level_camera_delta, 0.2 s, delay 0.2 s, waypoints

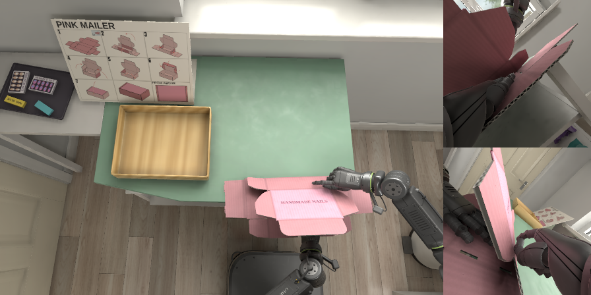R 350 1019 172, -29 96 7, -92 -30 24, 0, tips 27 66 79, 24 92 102, 5 34 54, -8 32 50, -19 31 46. L 300 1096 68, 9 88 47, -7 47 -88, 24, tips 45 -88 62, 22 -121 81, 5 -128 86, -14 -122 82, -34 -103 71. Base. Camera 1829, 0 96 28, 100 0 0

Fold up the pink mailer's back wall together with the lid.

R505496533499501534500t503497502i500499500m500500500r500500500l500500500 L500505501498500501499t502501500i500500500m498504505r501505505l500502502 B500499500
